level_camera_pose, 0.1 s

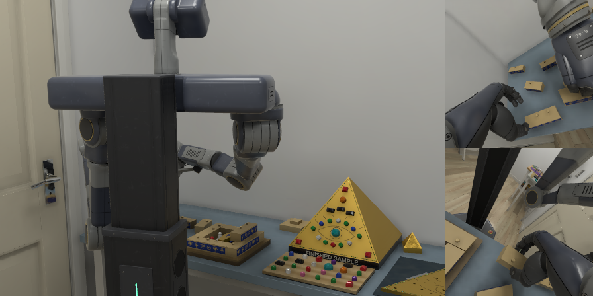R -204 542 1654, 0 100 0, -58 0 -81, 29, tips 15 25 124, 24 70 125, 6 70 125, -10 40 59, -21 40 53. L -357 491 1724, 1 100 0, -30 0 -95, 42, tips 14 -18 124, 24 -75 125, 6 -75 126, -10 -41 66, -22 -39 60. Base. Camera 1423, 0 18 98, 100 2 0
R449635664500600500442500419029t500500500i500500500m500500500r500500500l500500500 L411623681501600500470500405042t500500500i500500500m500500500r500500500l500500500 B500500500

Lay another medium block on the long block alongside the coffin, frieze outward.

R452628664500600500429500430015t503530490i498484496m499485495r500501499l500501499 L411623681500600500470500405042i500501500m500501500
